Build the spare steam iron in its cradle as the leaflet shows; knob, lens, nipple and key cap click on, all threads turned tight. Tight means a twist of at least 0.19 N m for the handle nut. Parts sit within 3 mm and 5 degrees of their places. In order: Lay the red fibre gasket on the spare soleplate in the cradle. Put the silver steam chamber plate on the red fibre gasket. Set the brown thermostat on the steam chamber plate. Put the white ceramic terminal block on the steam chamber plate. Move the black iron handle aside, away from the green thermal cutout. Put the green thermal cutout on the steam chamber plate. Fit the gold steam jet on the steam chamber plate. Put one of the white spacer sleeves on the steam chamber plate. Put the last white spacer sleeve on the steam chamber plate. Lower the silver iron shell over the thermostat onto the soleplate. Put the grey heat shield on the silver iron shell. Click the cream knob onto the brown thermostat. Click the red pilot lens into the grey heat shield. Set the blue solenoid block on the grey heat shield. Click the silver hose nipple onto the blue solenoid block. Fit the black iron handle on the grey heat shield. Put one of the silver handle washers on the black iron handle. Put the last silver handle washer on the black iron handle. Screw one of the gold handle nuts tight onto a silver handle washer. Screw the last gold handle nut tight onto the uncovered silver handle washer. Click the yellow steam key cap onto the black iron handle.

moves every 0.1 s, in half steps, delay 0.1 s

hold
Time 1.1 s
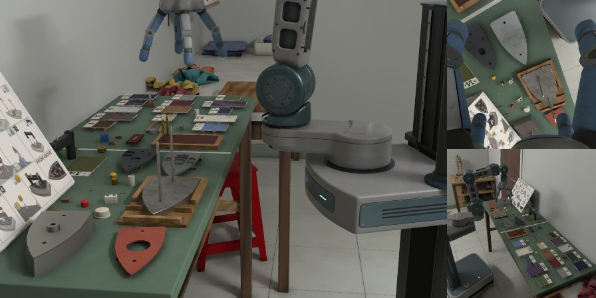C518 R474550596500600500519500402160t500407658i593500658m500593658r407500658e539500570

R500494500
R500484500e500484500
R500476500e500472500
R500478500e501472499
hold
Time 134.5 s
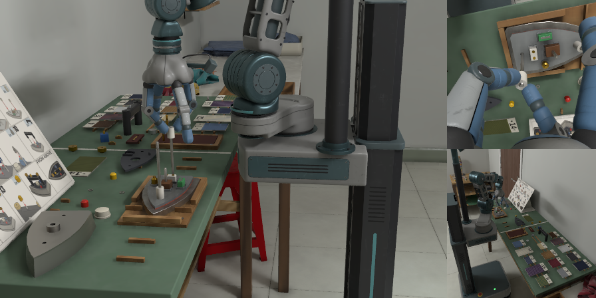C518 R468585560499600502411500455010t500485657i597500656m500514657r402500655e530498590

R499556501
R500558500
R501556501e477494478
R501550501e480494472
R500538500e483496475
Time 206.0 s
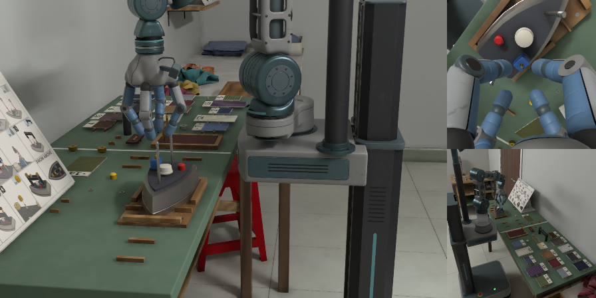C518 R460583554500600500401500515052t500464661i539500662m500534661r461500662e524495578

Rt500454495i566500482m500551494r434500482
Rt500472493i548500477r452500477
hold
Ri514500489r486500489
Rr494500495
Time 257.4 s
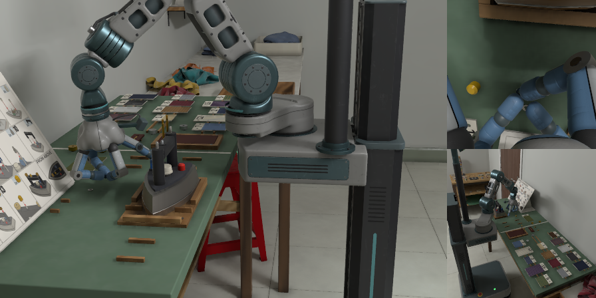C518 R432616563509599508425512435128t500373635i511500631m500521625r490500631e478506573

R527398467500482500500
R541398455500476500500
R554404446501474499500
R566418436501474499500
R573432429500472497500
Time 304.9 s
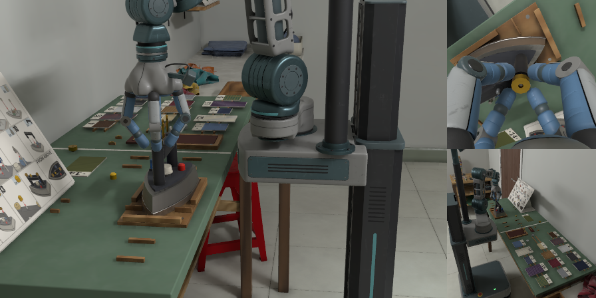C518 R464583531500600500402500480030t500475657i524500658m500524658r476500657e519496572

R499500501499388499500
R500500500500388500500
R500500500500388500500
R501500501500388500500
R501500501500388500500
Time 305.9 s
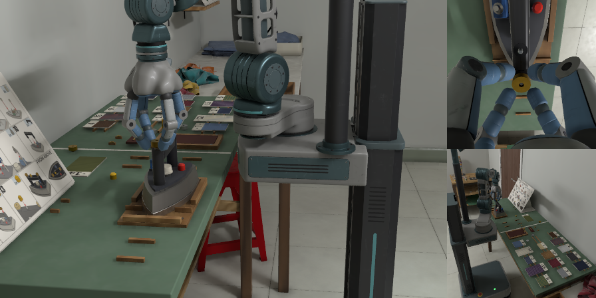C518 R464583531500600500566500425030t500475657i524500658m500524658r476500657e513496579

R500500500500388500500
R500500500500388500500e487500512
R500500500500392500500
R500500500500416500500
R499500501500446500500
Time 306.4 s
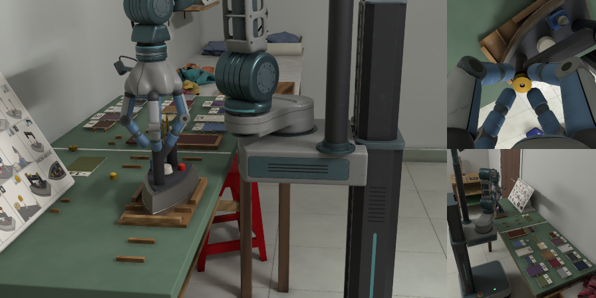C518 R464583531500600500599500516030t500475657i524500658m500524658r476500657e509496583

R500500500499474501500
hold
R501500501500500500500
hold
Rt500506500i495500500m500494500r505500500
Rt500510500
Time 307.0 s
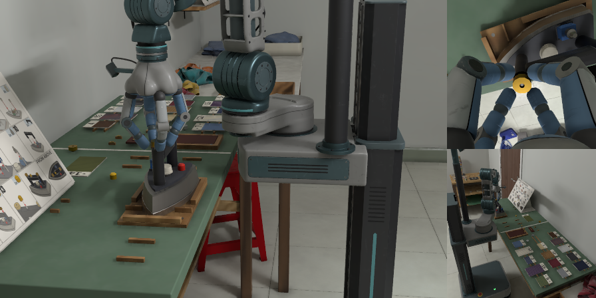C518 R464583531500600500594500533030t500475657i524500658m500524658r476500657e508496584

Rt500505500i495500500m500494500r505500500
Rt500501500m500499499r505500500
Rt500499499i500500499m500499499r502500500
R500500500t500506498i493500497m500492497r505500498
Rt500510496i487500494m500486494r510500494
hold
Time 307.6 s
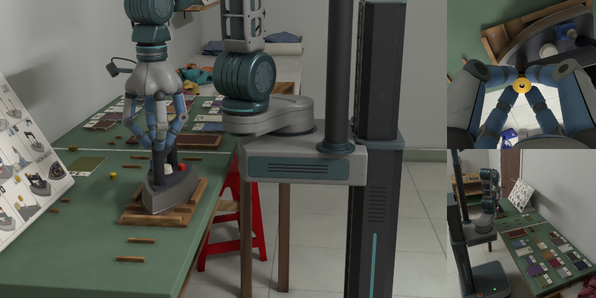C518 R464583531500600500594500533019t500481658i520500657m500519658r481500657e508496584

R500498500500504500500i489500495
R500498500500528500500
R500498500500558500500
R500498500500586500500i488500495m500487494r510500495
R500498500500604500500t500510496i487500494m500485493r512500495e519500483
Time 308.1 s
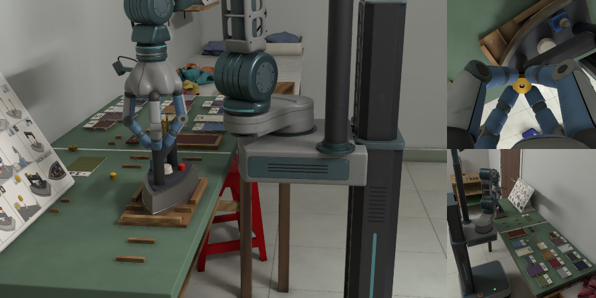C518 R464583531500600500600500504018t500482658i519500657m500519658r482500657e508496583

R500498500500612500500t500511495i485500493m500484492r513500494
R500500500500612500500i485500492m500483491r514500493
R500500500500612500500m500483492
R501498499500612500500
R501498499500612500500e519500480
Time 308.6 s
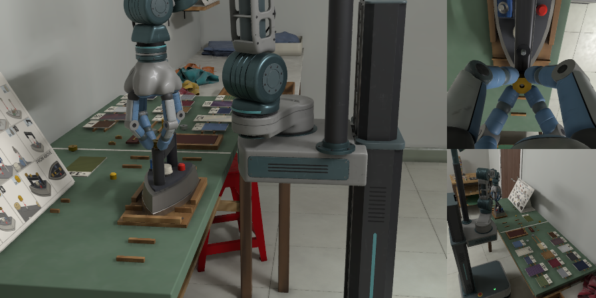C518 R464583531500600500555500417018t500482658i519500657m500519658r482500657e513496579

R501498499500612500500
R501498499501614501500
R499500499500612500500
R499498499500612500500
R499498499500612500500
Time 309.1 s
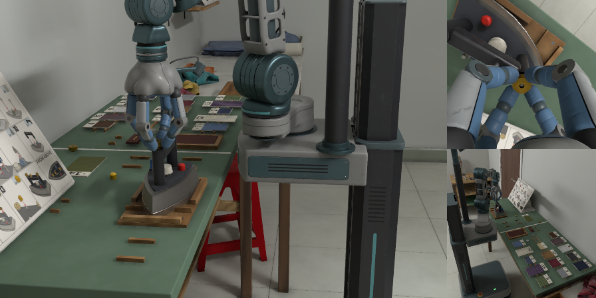C518 R464583531500600500447500415018t500482658i519500657m500519658r482500657e517496574

R499500499500614500500
R499498499499614501500
R499498499499612501500
R499498499500612500500
R499498499500612500500e511504485
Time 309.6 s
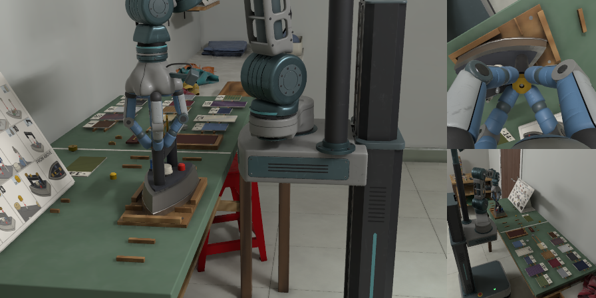C518 R464583531500600500400500493018t500482658i519500657m500519658r482500657e519496572

R499498499500614500500
R499498499499614501500
R499500499500612500500
R499498499501612501500
R499498499501612501500
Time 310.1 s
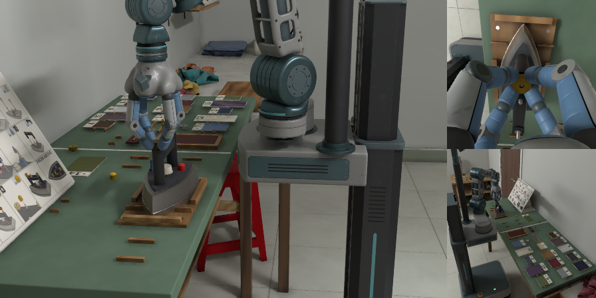C518 R464583531500600500452500588018t500482658i519500657m500519658r482500657e521497569

R500498500499612501500
R499498501499610501500
R499498501500596500500
R500500500500578500500
R500500500500544500500
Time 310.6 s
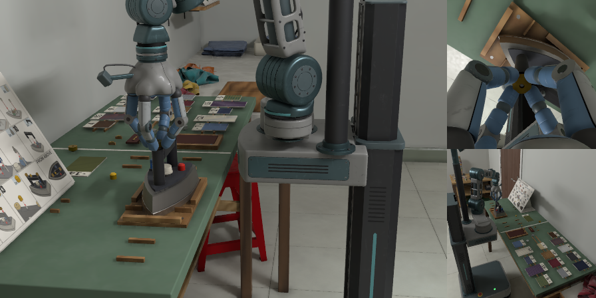C518 R464583531500600500535500594018t500482658i519500657m500519658r482500657e522497568

R500498500500516500500
hold
hold
Ri486499493m500483491r514499493
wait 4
R499498501500528500500
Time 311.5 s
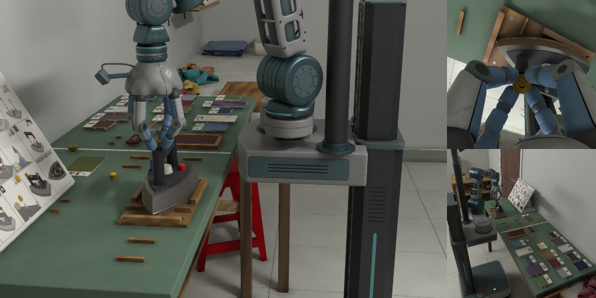C518 R464583531500600500547500588018t500482658i519500657m500519658r482500657e522497568

R499498501500554500500
R499498501500546500500
R500498500500524500500
R500498500500510500500
hold
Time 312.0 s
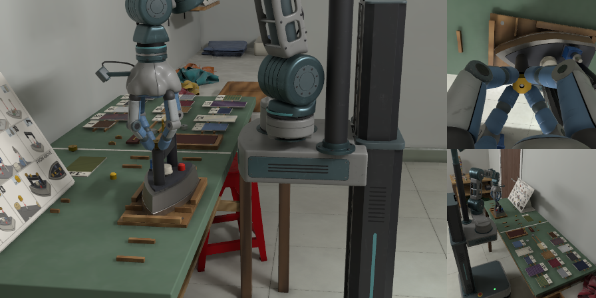C518 R464583531500600500571500570018t500482658i519500657m500519658r482500657e522497568

hold
Rt500508496i489499495m500487494r511499495
Rt500503499i496500498m500496498r504500498
Rt500499500i501500500m500501500r499500500
Rt500497500i503500500m500503500r497500500
R499498501t500495500i505500500m500505500r495500500
Rt500494500i505500500m500505499r494500500
Rt500496500i502500500m500503499r497500500
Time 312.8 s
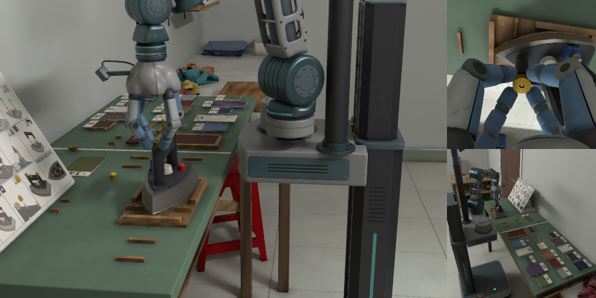C518 R464583531500600500571500570026t500478658i523500657m500523658r478500657e522497568

hold
R500500500500496500500
R500500500500472500500
R500500500500442500500m500499500e503500497
R501500501500414500500
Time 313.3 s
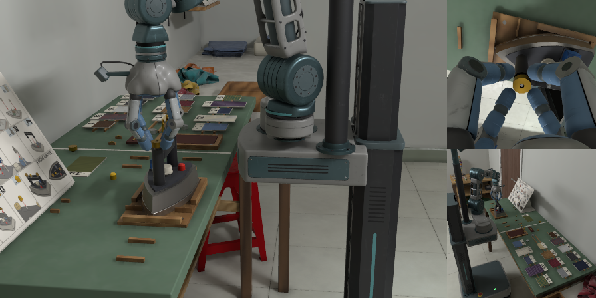C518 R464583531500600500561500579031t500475658i524500657m500525657r475500657e522497568

R501500501500396500500
R499500501500390500500
R499500501500388500500t500501500
R501500501500386500500
R500500500500386500500
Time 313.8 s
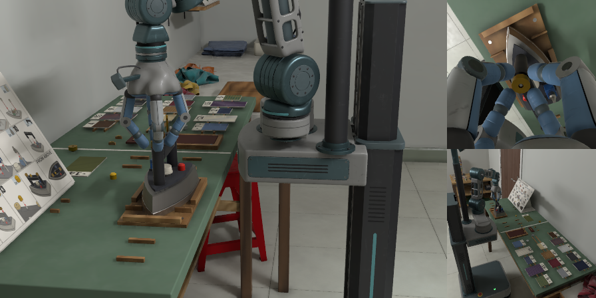C518 R464583531500600500469500595030t500475658i524500657m500524657r475500657e522497569

R499500501500388500500
R500500500500388500500e496500504
R500498500500388500500
R500498500500388500500
R499500501501388499500
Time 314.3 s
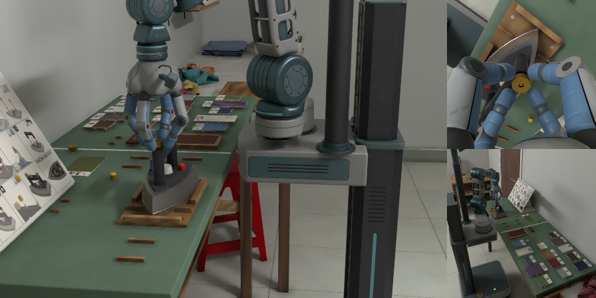C518 R464583531499600500402499521029t500476658i524500657m500524657r475500657e521496571

R499500501501386499500
R500500500500386500500
R500500500499388499500e493500507
R500500500500388500500
R501500499500388500500
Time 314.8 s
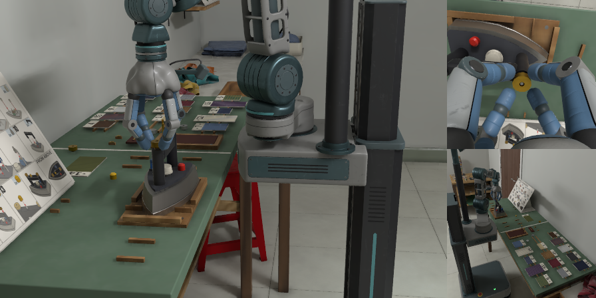C518 R463583531500600500433500426029t500476658i524500657m500524657r475500657e518496574

R500500500500388500500
R500500503501388499500
R500500500500388500500
R500500500500388500500e489500512
R500500500500388500500
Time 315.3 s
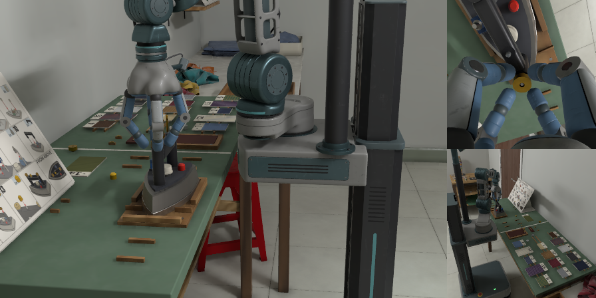C518 R464583531500600500530500405029t500476658i524500657m500524657r475500657e515496577

R500500500500386500500
R499500501500386500500
R499498501500388500500
R503498500500388500500e488498514
R500500500500392500500
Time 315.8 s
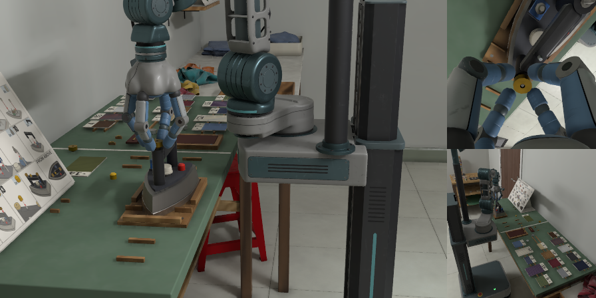C518 R463583531500600500598500478029t500476658i524500657m500524657r475500657e510496581

R500500500500414500500
R499500501500442500500
R500500500500472500500
hold
hold
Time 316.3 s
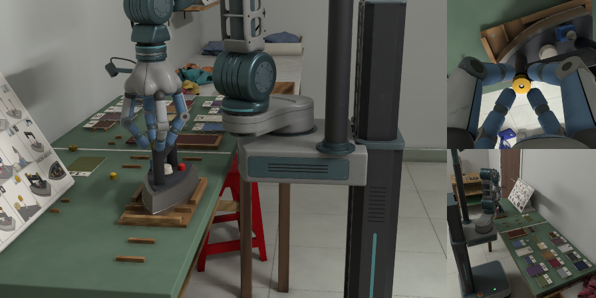C518 R464583531500600501594500534029t500476658i524500657m500524657r475500657e507496584

R500500500500500500500
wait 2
Rt500506500i495500500m500495500r506500500
Rr510500500
Rt500506500i495500500m500495500r505500500
Rt500501500m500500499r500500499
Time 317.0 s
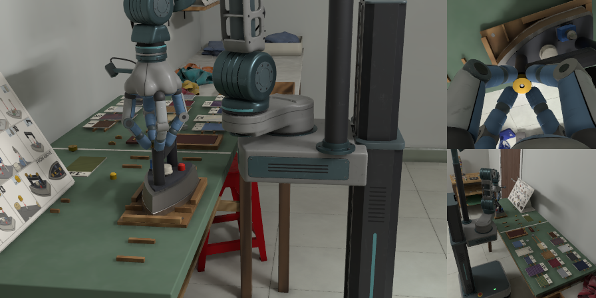C518 R464583531500600501594500534023t500480658i521500658m500522658r480500658e507496584

R500500503t500505498i494500497m500493497r506500497
Rt500508496i489500494m500488494r512500494
R500500500500504500500t500508496
R500498500500530500500
R501498501499558501500i491500496
R501498501499586501500i490500495m500488494r512500494e519500488
R500498500500604500500t500508496i488500495m500486494r514500494
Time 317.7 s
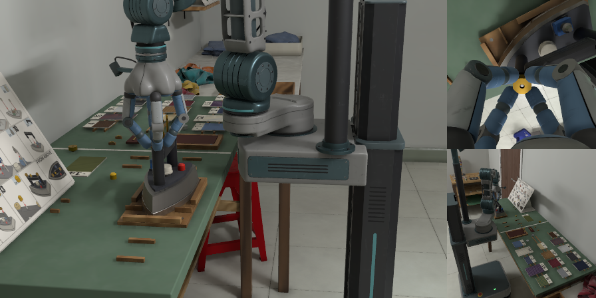C518 R464583531500600500599500514020t500482657i519500657m500521657r480500657e508496583

R500498500500610500500t500509495i487500494m500485493r515500493
R500498500500612500500t500510495i486500493m500484492r516500492
R500498500500614500500e518502481
R500498500500612500500
R500498500500612500500
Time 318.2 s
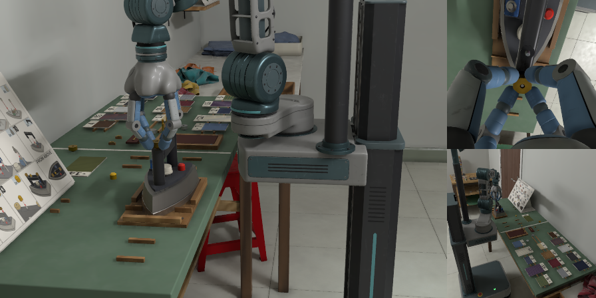C518 R464583531500600500565500424020t500482657i519500657m500521657r481500657e513496579

R499498499500612500500
R499498499500614500500
R499498499500614500500
R499498499500612500500e515500481
R499498499500612500500
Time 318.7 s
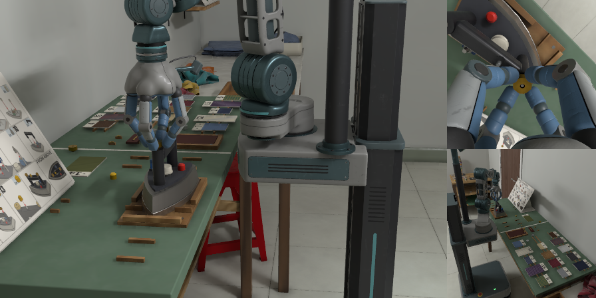C518 R464583531500600500467500406020t500482657i519500657m500520657r481500657e516496575

R499498499501612501500
R499498499501612501500
R497498500499614501500
R497498500499614501500
R497498500500612500500
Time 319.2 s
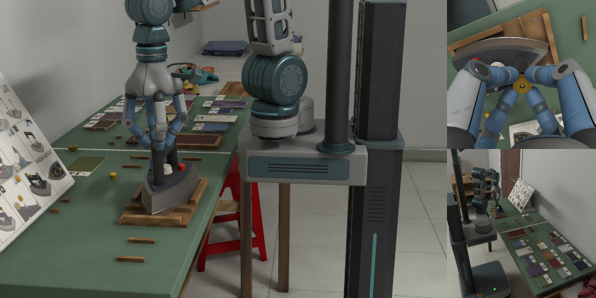C518 R464583531500600500402500481019t500482657i519500657m500520657r481500657e519496572

R499498501500612500500
R499498501500614500500
R499498501500614500500
R499498501500612500500
R500498503500612503500
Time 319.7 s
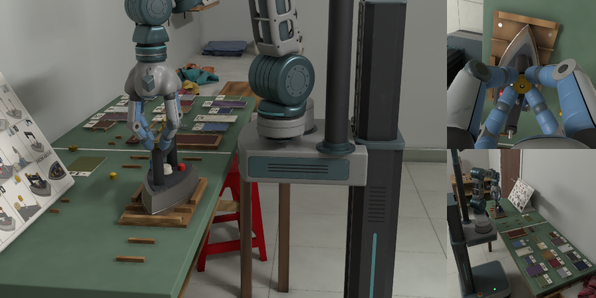C518 R464583531501600500434500575019t500482657i519500657m500520657r481500657e520496570

R500498503501614501500
R500498503500612500500
R500498503500598500500e509504492
R500498503500580500500
R500498503500546500500
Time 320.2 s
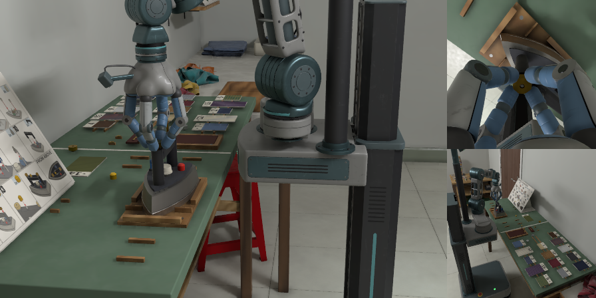C518 R463583531500600500528500596019t500482657i519500657m500520657r481500657e522497568

R500498503500516500500
hold
hold
R501498504500528500500
R500498503500554500500
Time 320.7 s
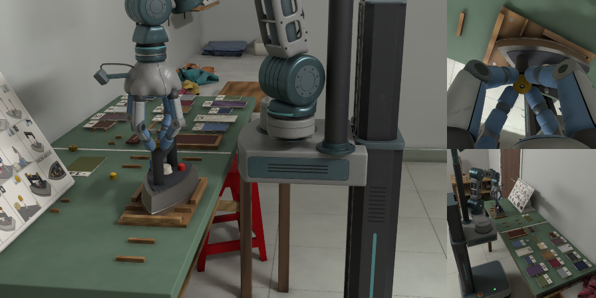C518 R463583531500600500549500587019t500482657i519500657m500520657r481500657e522497567

R501498501500548500500
R501498501500526500500t500509496i486501493m499485493r515501492
R501498501500510500500i486501493m499485493r515501492
Ri486501493m499485493r515501492
Ri486501493m499485493r515501492
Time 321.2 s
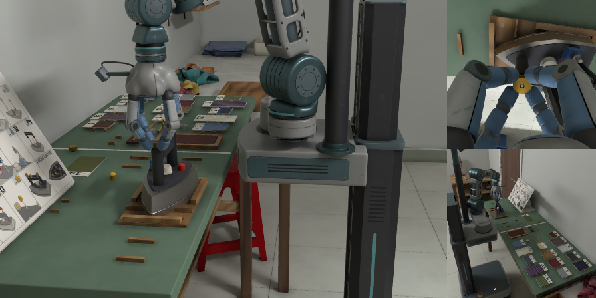C518 R463583531500600500572500569020t500482657i519500657m500520657r481500657e523497567

Ri486501493m499485493r515501492
Ri486501493m499485493r515501492
Rt500507497i489501495m499488495r512501495
Rt500502499i496500498m500496498r504500498
Rt500499500i501500500m500501500r499500500
Rt500497500i503500500m500503500r497500500
Rt500496500i504500500m500504500r496500500
hold
Rt500497500i501500500m500501500
Ri501500500
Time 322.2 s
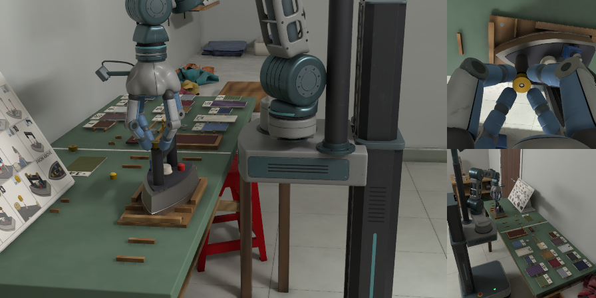C518 R464583531500600500572500569029t500477658i524500657m500525657r476500658e523497567

R501500501500496500500
R500500503500472500500
R499500501500442500500
R500500500500414500500
R500500500500396500500
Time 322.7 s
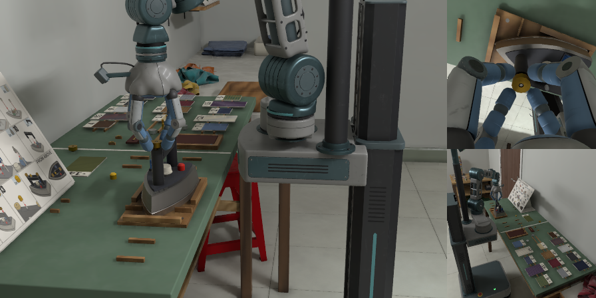C518 R464583531500600500549500587030t500476658i524500657m500524657r476500658e522497568

R500498500500390500500
R499500501500388500500e499498501
R499500501500386500500
R501500501500386500500
R499500501500388500500
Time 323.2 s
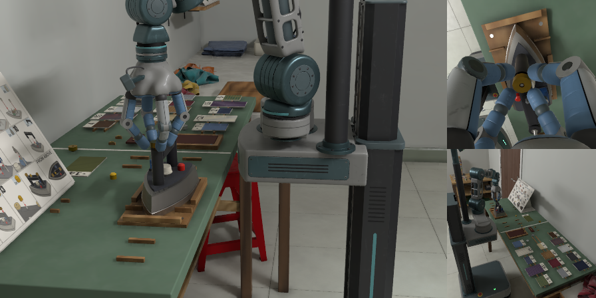C518 R464583531500600500450500587030t500475658i524500657m500524657r476500658e522497569

R500500500500388500500
R500498500500388500500
R500498500500388500500
R500500500501388499500e494500505
R500500500501388499500
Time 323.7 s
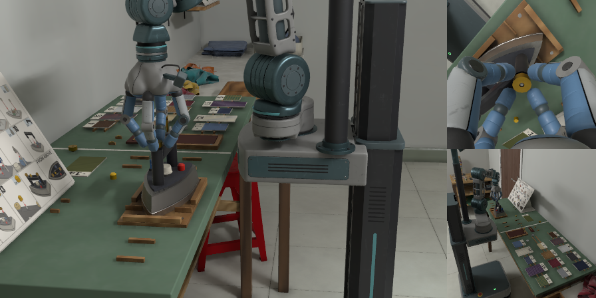C518 R463583531500600500400500501030t500475658i524500657m500524657r476500658e520496571

R500500500500386500500
R499500501500386500500
R500500503500388500500
R500500500500388500500
R500500500500388500500e491500508
